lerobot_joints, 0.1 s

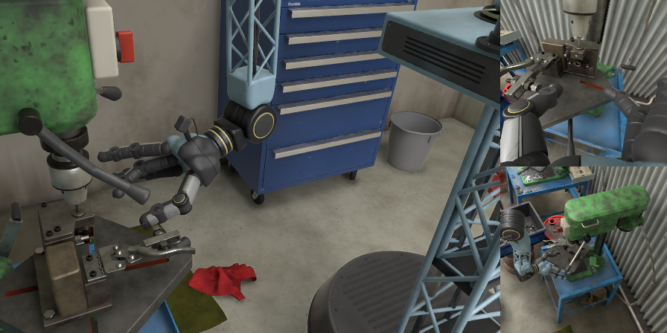R joints -70 68 -1 114 -33 -72 89, 175 722 66, -22 91 -35, 97 24 0, 75, tips 0 -50 176, 30 124 157, 0 48 178, -30 124 157. Torso joints 561. Camera -451 854 549, 73 -42 -54, -46 -89 7
{"j1.pos": -70.3, "j2.pos": 68.2, "j3.pos": -0.9, "j4.pos": 114.5, "j5.pos": -33.4, "j6.pos": -72.0, "j7.pos": 89.0, "grip.pos": 49, "thumb_x.pos": 0.0, "thumb_y.pos": -50.3, "thumb_z.pos": 175.9, "index_x.pos": 30.3, "index_y.pos": 124.1, "index_z.pos": 156.9, "middle_x.pos": 0.0, "middle_y.pos": 47.8, "middle_z.pos": 178.1, "ring_x.pos": -30.3, "ring_y.pos": 124.1, "ring_z.pos": 156.9, "t1.pos": 560.7}

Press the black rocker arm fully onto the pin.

{"j1.pos": -70.0, "j2.pos": 68.6, "j3.pos": -1.0, "j4.pos": 114.6, "j5.pos": -34.3, "j6.pos": -73.1, "j7.pos": 88.7, "grip.pos": 50, "thumb_x.pos": 0.0, "thumb_y.pos": -50.9, "thumb_z.pos": 176.0, "index_x.pos": 30.3, "index_y.pos": 124.2, "index_z.pos": 156.8, "middle_x.pos": 0.0, "middle_y.pos": 47.5, "middle_z.pos": 178.1, "ring_x.pos": -30.3, "ring_y.pos": 124.2, "ring_z.pos": 156.8, "t1.pos": 560.7}
